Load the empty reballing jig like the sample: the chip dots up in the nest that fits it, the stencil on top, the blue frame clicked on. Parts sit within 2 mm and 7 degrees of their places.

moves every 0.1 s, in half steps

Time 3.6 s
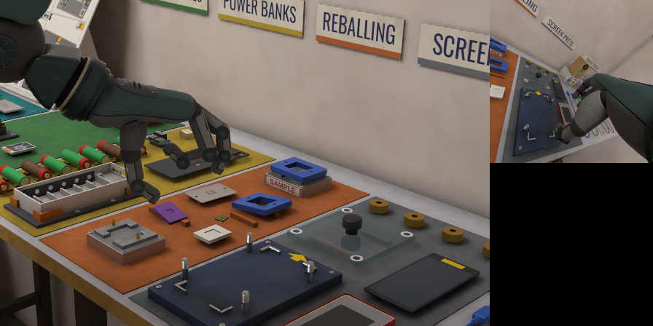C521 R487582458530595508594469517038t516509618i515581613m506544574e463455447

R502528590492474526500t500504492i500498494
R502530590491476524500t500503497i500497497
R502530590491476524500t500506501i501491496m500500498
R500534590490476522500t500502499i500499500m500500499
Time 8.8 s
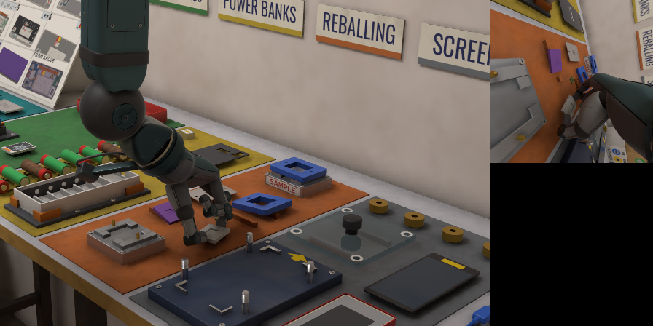C521 R494617496537590479548500588022t516521607i517571608m506544565e461480478

Rt500499500i500501500m500500501
Rt500496500i500503500
Rt498495501i500505500
Rt499493503i499508502m500500504
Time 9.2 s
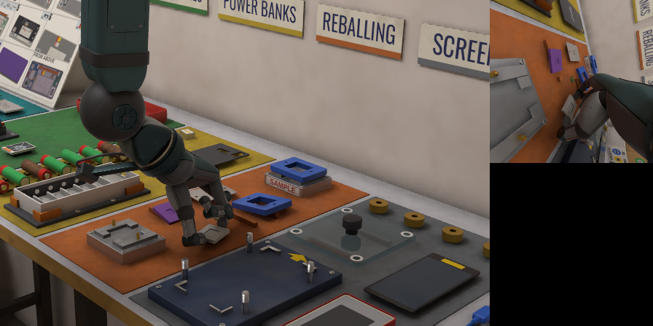C521 R494618496537590479548500588028t515517607i517576608m506544566e461480478

Rt500496501i499505501m500500506
Rm500500506
R500498500m500500504
R500492500m500500503
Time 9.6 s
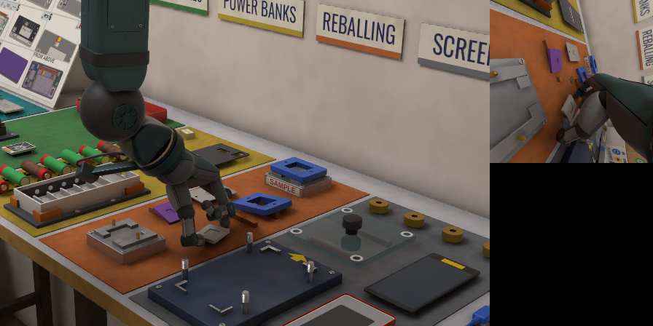C521 R494617496537590479548500588033t516514608i516579609m506544573e461480478

R500486500503504501500t500501500
R501486497512522516500
R503488496521542532500
R505492497527552534500
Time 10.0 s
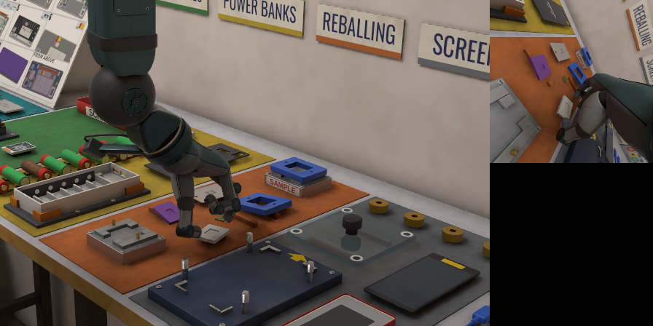C521 R493615496519597484566500575032t516515608i516579609m506544574e460476477

R504498498529554529500
R501500497531552523500
R501500497532552521500
R500500496533554518500
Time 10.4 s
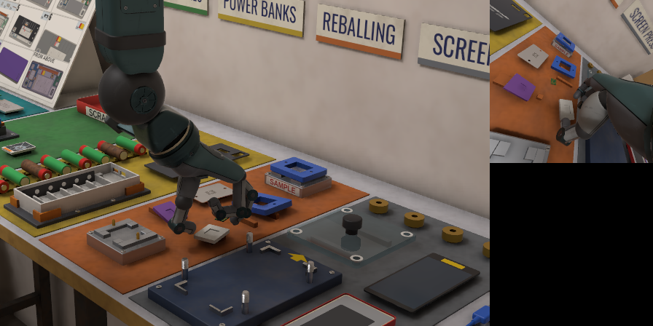C521 R493615497498600504590500543032t516515608i516579609m506544574e462475475

R500500496535552514500
R500502496540552510500
R500502496543554507500
R497502495550554503500
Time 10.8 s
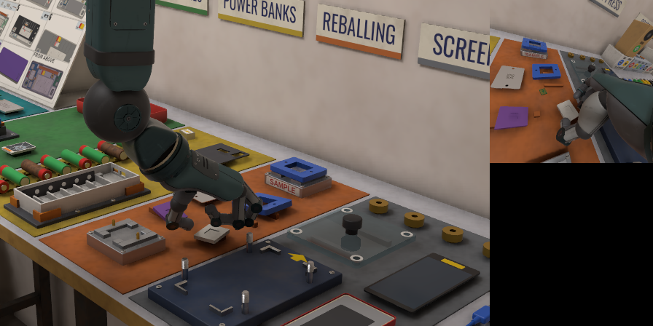C521 R493615497499593536600500503032t516515608i516579609m506544574e463478473

R497502495552550498500
R498502496534530497500
hold
hold
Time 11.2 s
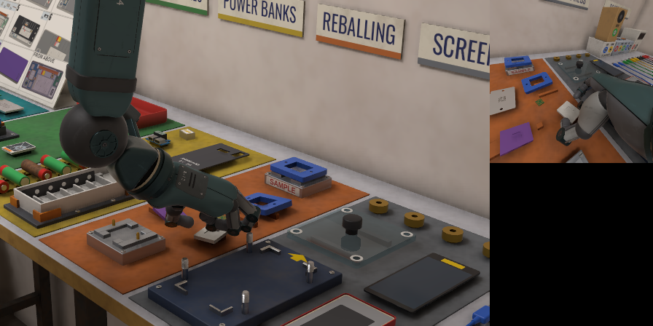C521 R493615497508584554599500485032t516515608i516580609m506544574e465484473

hold
R497508499t500501500i500499500
R496514500t500503500i500497500m500500499
R498514501t500502499i500497499m500499500
